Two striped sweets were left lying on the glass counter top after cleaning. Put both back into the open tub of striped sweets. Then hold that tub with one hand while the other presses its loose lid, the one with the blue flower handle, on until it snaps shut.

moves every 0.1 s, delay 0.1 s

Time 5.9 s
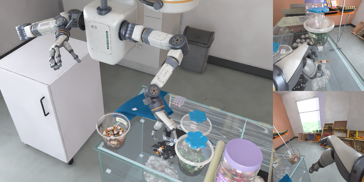C539 R426664499549564441446469422096t515488623i521606624m504606625r487607622l472604602e357665571 L525721429475582448409500542017t516475607i517430607m506456575r490460566l479461560e545654518

L497512491e485495487
L498508496e489495491
L499505499
hold
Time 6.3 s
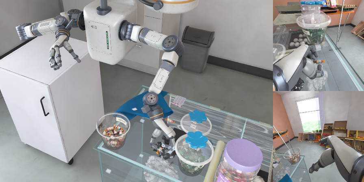C539 R426664499549564441446469422096t515488623i521606624m504606625r487607622l472604602e357665571 L524725426476582448409500543017t516475607i517430607m506456575r490460566l479461560e540652513

Lr500499500
hold
L500504500t501495500i500504501
hold
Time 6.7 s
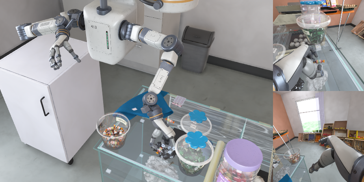C539 R426664499550564441446469422096t515488623i521606624m504606625r487607622l472604602e357665571 L524725426476582448409500542017t516475607i517430607m506456575r490460566l479461560e540652513

L501503500i501505500
Li501506500
Lt500499500
L500503500t500498500i500505500
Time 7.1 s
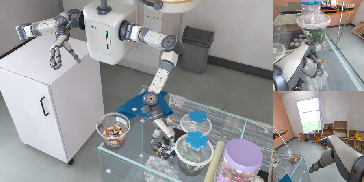C539 R426664499549564441446469422096t515488623i521606624m504606625r487607622l472604602e357665571 L524725426476582448409500542009t517470607i518436608m506456575r490460566l479461560e540652513

Lt500497500i500505500
Lt500497500i500505500
Lt500497500i501506500
Lt500501499i500501499
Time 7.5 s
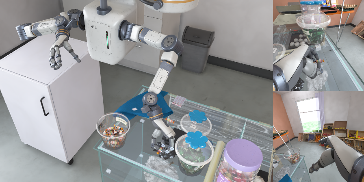C539 R426664499549564441446469422096t515488623i521606624m504606625r487607622l472604602e357665571 L524725426476582448409500542003t517468607i518442609m506456575r490460566l479461560e540652513

Lt501498498i501503498m500500498r500500499l500500499
Lt501495497i501504496m500500497r500500497l500500497
Lt501494497i501505497m500500497
Lm500500497r500500497l501500497
